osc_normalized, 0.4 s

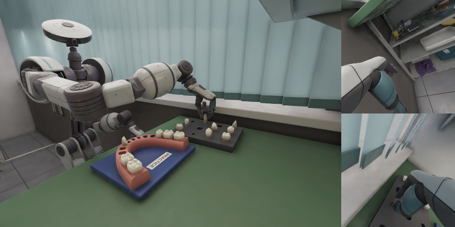R 830 15 1163, 0 0 -100, 99 -17 0, 2, tips 21 43 153, 24 75 154, 9 56 78. L 353 126 846, 0 0 -100, -100 0 0, 119, tips 21 14 152, 30 -130 154, 6 -130 154. Base. Camera 933 -763 1423, -33 89 -30, 94 34 -4

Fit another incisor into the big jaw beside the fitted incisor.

[0.000, 0.000, 0.131, 0.000, 0.000, 0.000, 1.00, 0.000, 0.000, 0.000, 0.000, 0.000, 0.000, 0.000, 0.000, 0.000, 0.000, 0.000, 0.000, 0.000, 0.000, 0.000, -1.00, 0.000, 0.000, 0.000, 0.000, 0.000, 0.000, 0.000, 0.000, 0.000, 0.000, 0.000, 0.000]
